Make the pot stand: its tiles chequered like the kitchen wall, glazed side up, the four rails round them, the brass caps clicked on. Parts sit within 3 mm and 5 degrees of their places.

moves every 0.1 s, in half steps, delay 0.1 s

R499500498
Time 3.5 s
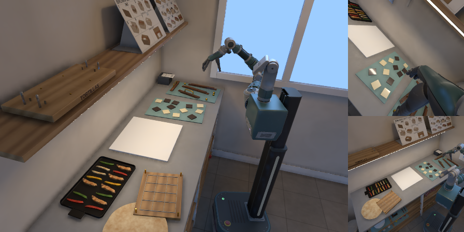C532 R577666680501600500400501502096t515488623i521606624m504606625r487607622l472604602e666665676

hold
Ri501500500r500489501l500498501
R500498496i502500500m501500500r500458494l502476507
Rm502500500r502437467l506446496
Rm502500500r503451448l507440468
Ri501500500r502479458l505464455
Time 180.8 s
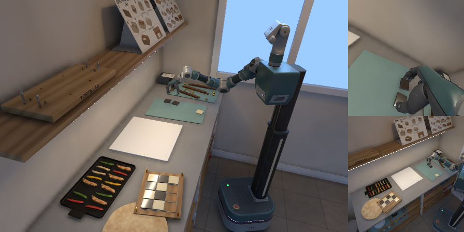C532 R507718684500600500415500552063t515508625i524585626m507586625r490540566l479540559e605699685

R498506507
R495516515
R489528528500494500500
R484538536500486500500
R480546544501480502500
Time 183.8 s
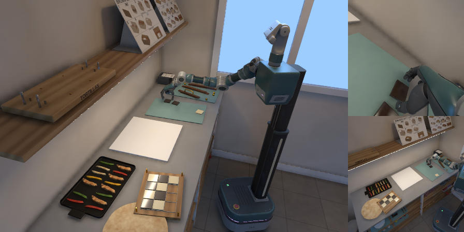C532 R497739704500600500404500528063t515508625i524585626m507586625r490540566l479540559e603695687

R501518497
R503514497
R504508499
hold
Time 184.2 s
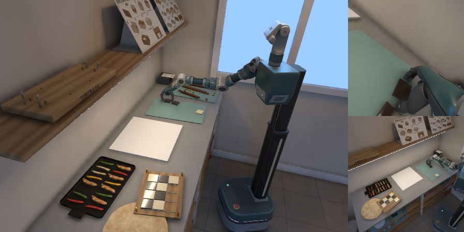C532 R497744703500600500404500528063t515508625i524585626m507586625r490540566l479540559e603696686

Rt499501500i499502499
Rt500505500i499499500m499497500r500500499
Rt500509500i499497500m499495500r500500497l500500497
Rt500511500i500496500
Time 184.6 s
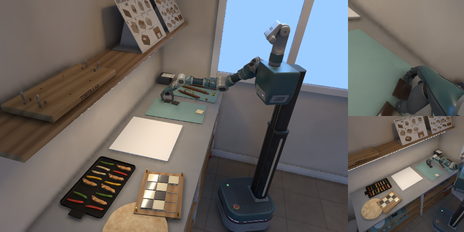C532 R497744704500600500404500528061t516509625i523586626m506584625r490540565l479540559e603696686

R501500497t500513499i500494499m500494499r500500497
R501498497t500513498i500494499m500494499r500500497l501501498
Rt500512498i500493499m500493499l501501498
Ri500493500m500492499r500500497l500501498
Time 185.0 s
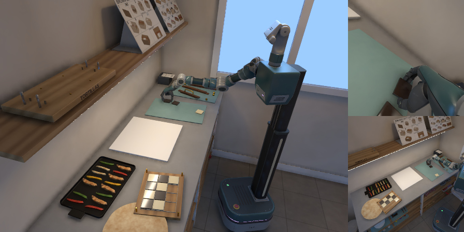C532 R497744703500600500404500528049t515517624i523580625m506580625r490540562l479540556e602696686

Rt500511499m500492499l500500498
Rr500501497l500500498
Rl500501498
Rt501513498r500501498l500501498
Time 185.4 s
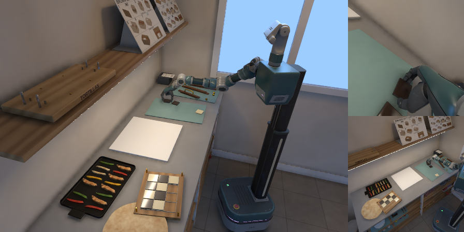C532 R497744703500600500404500528048t515516624i524579625m506579625r490541558l479541553e603696686

hold
R504496499
R504488492r499501499
R505478485
R507466472500504500500
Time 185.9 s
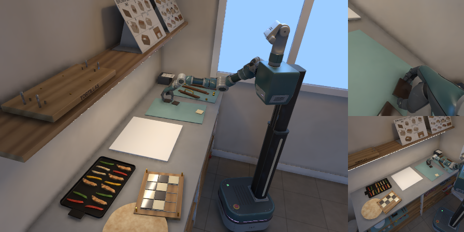C532 R497743703500600500404500528048t516516624i524579625m506579625r490542556l478542551e603696686

R508456459500510500500
R510444441500518500500
R511436432500522500500
R511434432500524500500
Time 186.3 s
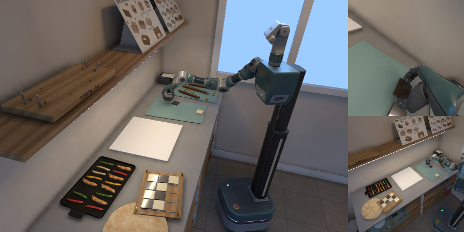C532 R499733693500600500407500537048t516516624i524579625m506579625r490542556l478542551e604698685

R510438436499522498500
R510448445499516498500
R507460457500510500500
R505474473
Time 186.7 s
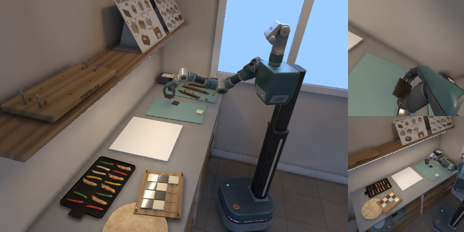C532 R500721681500600500413500550048t516516624i524579625m506579625r490542556l478542551e601699681

R504484483
hold
R502496495
R503498497
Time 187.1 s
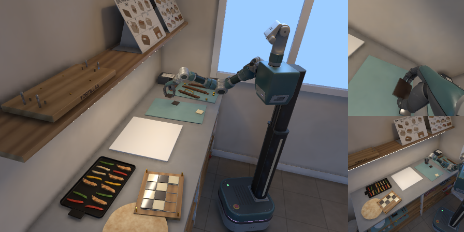C532 R501719678500600500414500551048t516516624i524579625m506579625r490542556l478542551e599699679

hold
B500501501
B502504506
B506511517
